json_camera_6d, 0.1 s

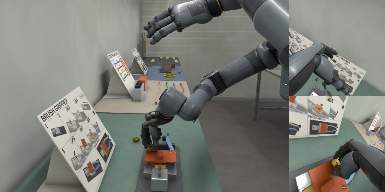R 25 184 1037, 1 97 23, -50 -20 84, 26, tips 16 25 124, 25 68 125, 6 66 125, -13 42 57. L 62 -194 828, -48 37 79, 80 -18 57, 96, tips 17 13 122, 29 -106 123, 6 -107 125, -18 -107 121. Base. Camera 505, 0 -97 -23
{"right": {"position": [0.025, 0.184, 1.037], "rotation": [-0.866, 0.129, -0.482, -0.499, -0.197, 0.844], "gripper": 0.026, "thumb": [0.016, 0.025, 0.124], "index": [0.025, 0.068, 0.125], "middle": [0.006, 0.066, 0.125], "ring": [-0.013, 0.042, 0.057]}, "left": {"position": [0.062, -0.194, 0.828], "rotation": [-0.359, -0.909, 0.210, 0.798, -0.183, 0.574], "gripper": 0.096, "thumb": [0.017, 0.013, 0.122], "index": [0.029, -0.106, 0.123], "middle": [0.006, -0.107, 0.125], "ring": [-0.018, -0.107, 0.121]}, "base": [0.000, 0.000, 0.000]}

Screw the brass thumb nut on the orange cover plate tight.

{"right": {"position": [0.024, 0.183, 1.038], "rotation": [-0.771, 0.162, -0.616, -0.637, -0.175, 0.751], "gripper": 0.031, "thumb": [0.016, 0.022, 0.124], "index": [0.025, 0.070, 0.125], "middle": [0.006, 0.068, 0.124], "ring": [-0.014, 0.041, 0.057]}, "left": {"position": [0.062, -0.194, 0.828], "rotation": [-0.359, -0.909, 0.210, 0.798, -0.183, 0.574], "gripper": 0.096, "thumb": [0.017, 0.013, 0.122], "index": [0.029, -0.106, 0.124], "middle": [0.006, -0.107, 0.125], "ring": [-0.018, -0.107, 0.121]}, "base": [0.000, 0.000, 0.000]}
